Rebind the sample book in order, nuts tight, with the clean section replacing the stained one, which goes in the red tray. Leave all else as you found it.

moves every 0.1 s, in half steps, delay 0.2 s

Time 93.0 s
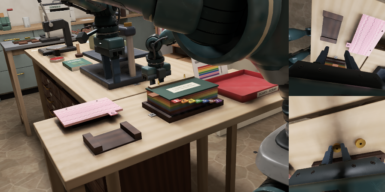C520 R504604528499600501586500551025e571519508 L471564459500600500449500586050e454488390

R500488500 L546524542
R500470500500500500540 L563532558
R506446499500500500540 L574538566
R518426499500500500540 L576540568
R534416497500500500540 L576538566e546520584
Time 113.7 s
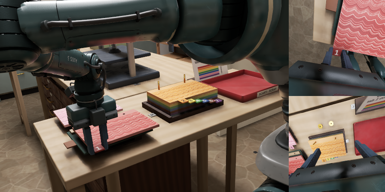C520 R532556525499600501586500552110e606487518 L464595410501600500586499551026e454510341

L498514498
hold
hold
hold
hold
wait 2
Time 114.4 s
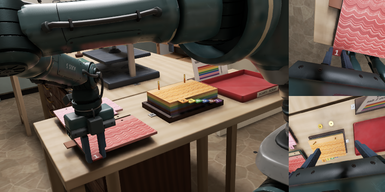C520 R532556525499600501586500552110e606487518 L463599408501600500586499551026e454511341

L500500502
hold
hold
hold
L500500500498500500514
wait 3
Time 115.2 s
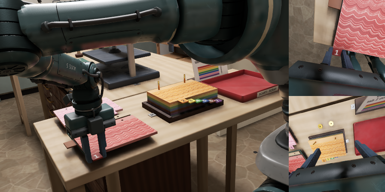C520 R532556525499600501586500552110e606487518 L463599408501600500586499551033e454511341

L502492500
L503478504
L517464518
L538458539
L557464561
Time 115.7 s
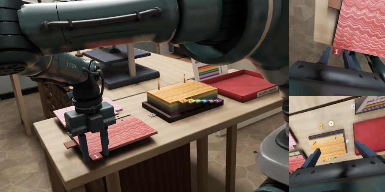C520 R532556525499600501586500552110e606487518 L463597409501600500586499551040e454510341

L569476573
L575486576502500500500
L576490578
L575490576
L576490578
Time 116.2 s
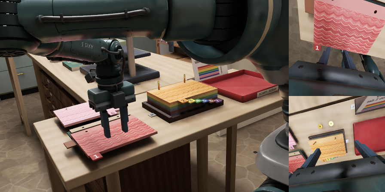C520 R532556525499600501586500552110e606487518 L477589424501600499586500551040e449508359

L576490578
L576488578500502500500e520492614
L575488576
L575490576
L575490576502500498500
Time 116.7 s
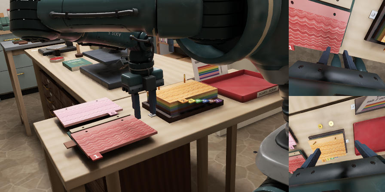C520 R532556525499600501586500552110e606486518 L496586444501600499586500551040e450507390

L573488577
L573488575
L573490573
L561492562
L542494543
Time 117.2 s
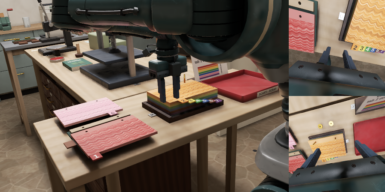C520 R532556525499600501586500552110e606486518 L515583464501600499586500551040e462508415

L523496523
L510498511
L503498504500502500500
L500500500
hold
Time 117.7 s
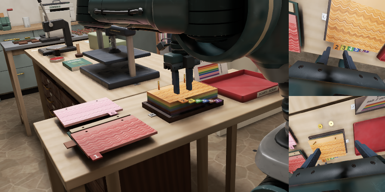C520 R532556525499600501586500552110e606486518 L525582474501600500586500551040e470509425

hold
hold
hold
L498500498
hold
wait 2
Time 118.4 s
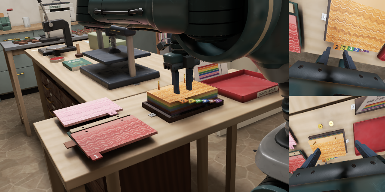C520 R532556525499600501586500552110e606486518 L525582473501600499587500550040e470509425

L500512500
L500524500e500508502
L500534498e502514502
L500538498e500516500
L500534500502500500500e502516502
L500526500
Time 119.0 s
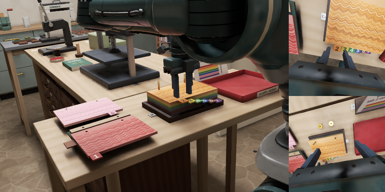C520 R532557525499600501586500552110e606486518 L525586473501600499587500550040e471511426

L500512500
hold
hold
L500500500500500500460
hold
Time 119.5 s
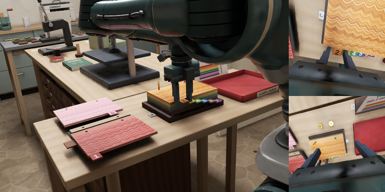C520 R532556525499600501586500552110e606486518 L525592473501600500587499550040e471513426

hold
hold
hold
L500496500
L500492500
L500492500
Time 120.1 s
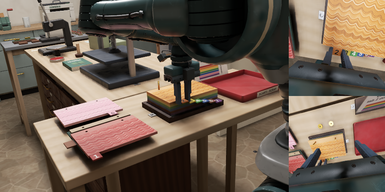C520 R532556525499600501586500552110e606486518 L525592473501600500587499550027e471513426

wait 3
L500498502
hold
L501496504
L500492502
L500488500
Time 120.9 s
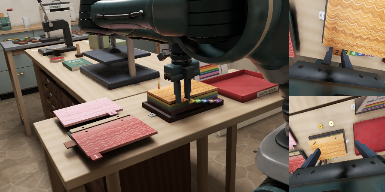C520 R532556525499600501586500552110e606486518 L525591473501600500587500550027e471513426

L500486500
L500488500
L500486500
L500486500
L500488502
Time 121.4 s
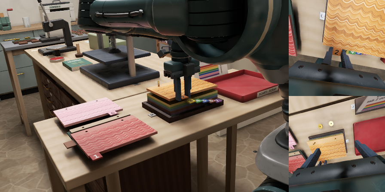C520 R532556525499600501586500552110e606486518 L525588473501600500587499550027e471512426

L500490502
L500488500
L500486500
L500486500
L500488502
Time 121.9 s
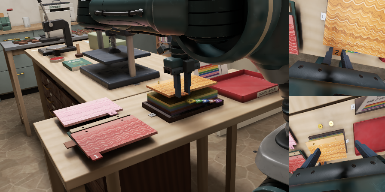C520 R532556525499600501586500552110e606486518 L525585473501600500587500550027e471510426

L500488500
L500488500
L500488500
L500488500
L500488500
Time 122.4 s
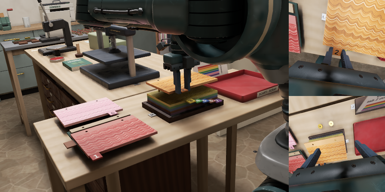C520 R532556525499600501586500552110e606486518 L525582473501600500587499550027e470508425

L500488500
L500488500
L500490500
hold
L500498502
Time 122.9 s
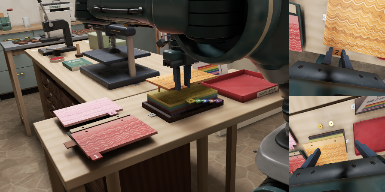C520 R532556525499600501586500552110e606486518 L525579473501600500587500550027e470507425

hold
hold
hold
L493488491
L483478480
L458484457
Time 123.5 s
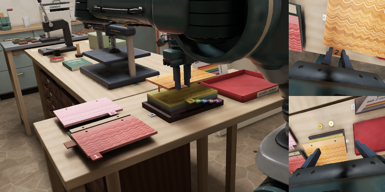C520 R532556525499600501586500552110e606486518 L525579473501600500587500550027e470507425

L436502434
L424514422
L424518418
L424522418500498500500e452500402
L422522416
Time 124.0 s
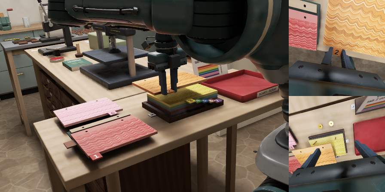C520 R532556525499600501586500552110e606486518 L511578459501600500587499550027e459505411

L422520416
L422520416
L424522418500498502500
L424522418
L424520416e505504380
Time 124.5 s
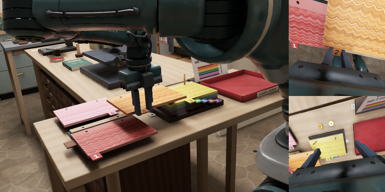C520 R532556525499600501586500552110e606486518 L491584437502600500586498551027e449506382

L424520418
L433522429
L445526441
L462526461
L479524477
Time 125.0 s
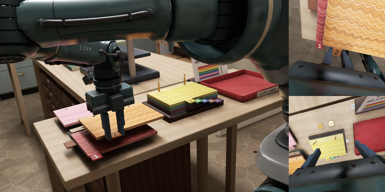C520 R532556525499600501586500552110e606486518 L473590417501600501586498551027e451509351

L490524489
L495522495
L498514498500500500500
hold
hold
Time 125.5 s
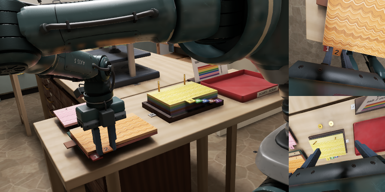C520 R532556525499600501586500552110e606486518 L469596412501600501586499551027e453511345

L500502500498500500514
hold
hold
hold
L500496500
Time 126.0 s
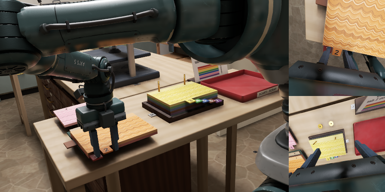C520 R532556525499600501586500552110e606486518 L469597412501600500586499551041e452511345

L502484502
L507472509
L528462528
L550462552e483484563
L566472567e477480594
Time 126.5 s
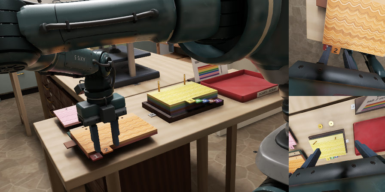C520 R532556525499600501586500552110e606486518 L470593413501600500586499551041e452511345

L571486577
L576494578
L575496576
L576492578502500500500
L576492578e518500615
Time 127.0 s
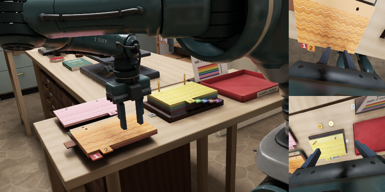C520 R532556525499600501586500552110e606486518 L487588431501600499586500551041e448508369

L575494576e528500613
L575494574502502500500e535502606
L577492576e543504603
L575492574e545506593
L575492576e553506590
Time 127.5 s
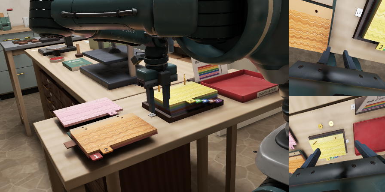C520 R532556525499600501586500552110e606486518 L507586451500600500586500550041e453508399

L573496575e558508585
L571494573e561506576
L566494567500502498500
L554494553
L535496535
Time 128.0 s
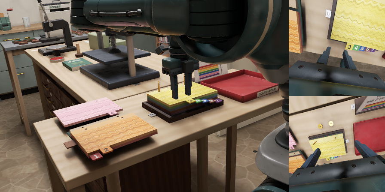C520 R532556525499600501586500552110e606486518 L525584470500600500586500550041e468510422

L516498516
hold
hold
hold
hold
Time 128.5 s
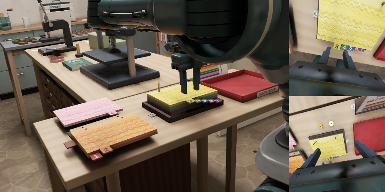C520 R532556525499600501586500552110e606486518 L532584477501600500587499550041e475511430

L500512500
L500526502
L500536502
L498540502
L500536500
L500526500
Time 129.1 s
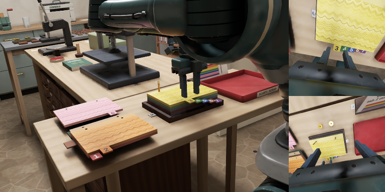C520 R532556525499600501586500552110e606486518 L532588477501600500587499550041e476513430

L500514500
hold
hold
L500498500500500502460
hold
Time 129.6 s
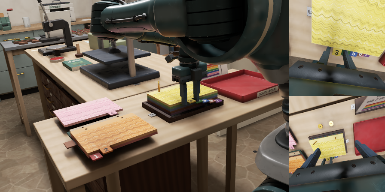C520 R532556525499600501586500552110e606486518 L532594477501600500587499550040e477517431

hold
hold
hold
L500496500
L500492500
hold
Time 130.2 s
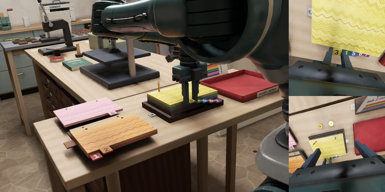C520 R532556525499600501586500552110e606486518 L532594477500600500587500550027e477516431

L498494500502500500500
L500498500
hold
hold
hold
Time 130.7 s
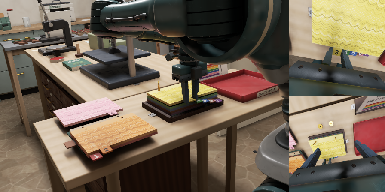C520 R532556525499600501586500552110e606486518 L532593477501600500587500549026e477516431

L498498502
L498496502
L500492500
L500488500
L500486500
L500486502
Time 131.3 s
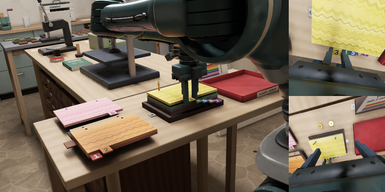C520 R532556525499600501586500552110e606486518 L532592477501600500587500550026e477516431

L500486502502500500500
L500486500
L500488500
L500488500
L500488500
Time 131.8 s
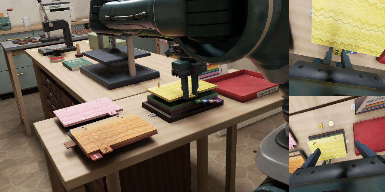C520 R532556525499600501586500552110e606486518 L532589477501600500587499550026e476514430

L500488500
L500488500
L500486500
L500486500
L500488500
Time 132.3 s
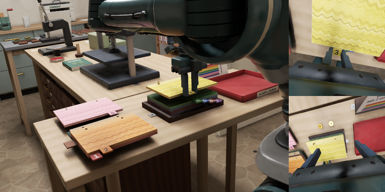C520 R532556525499600501586500552110e606486518 L532586477501600500587499550026e476512430

L500488502
L500488502
L500486500
L500488500
L500488500
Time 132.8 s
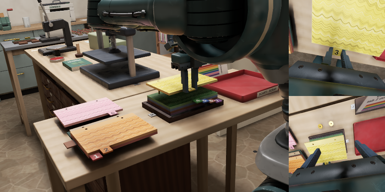C520 R532556525499600501586500552110e606486518 L532583477501600500587499550026e475511430

L500488500
L500486500
L500490500
hold
L500498500
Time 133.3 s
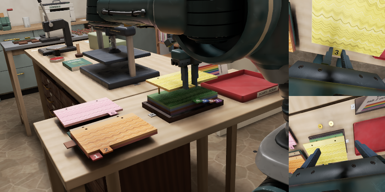C520 R532556525499600501586500552110e606486518 L532580477501600500587500550026e475509430

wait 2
L493486495
L483478482
L460484459
L439500436
L426512421
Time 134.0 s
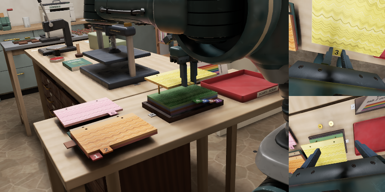C520 R532556525499600501586500552110e606486518 L530577476501600500587499550026e473507428

L424516420e440496418
L424518420500498502500e441496407
L424518420e448500402
L424520418e453504394
L422518418e462500390
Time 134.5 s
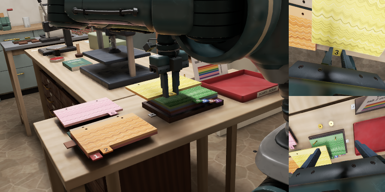C520 R532556525499600501586500552110e606486518 L512580457501600501587499550026e457506408

L424518418
L424518418500498500500
L424518418
L424518418
L431520425
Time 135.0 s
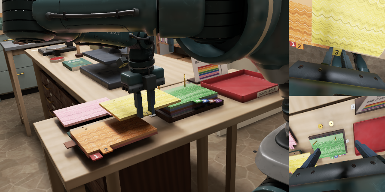C520 R532556525499600501586500552110e606486518 L493585435501600501586499551026e448508378

L441522438498498502500
L460522457
L474522473
L488522488
L493522493
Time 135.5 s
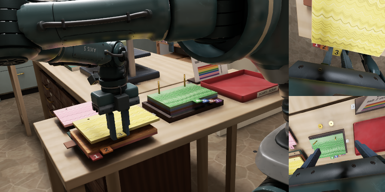C520 R532556525499600501586500552110e606486518 L477590418501600500586499552026e450510352

L498514498
L498504500
L500500500
hold
hold
L500502500500500500514
